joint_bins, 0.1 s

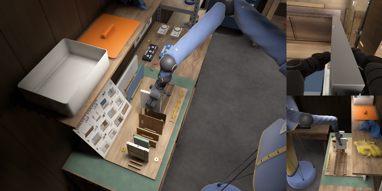R joints 104 36 -123 109 -55 -11 65, 792 -179 206, 26 5 -96, -9 100 3, 10, tips 0 -16 176, 15 16 177, -15 16 178. Torso joints 907. Base. Camera 467 570 1332, 28 -54 -79, -90 -44 -1

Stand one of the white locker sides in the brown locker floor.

128 127 128 128 126 127 130 0 128 128 128 128 128 128 128 128 128 128 128 128 128
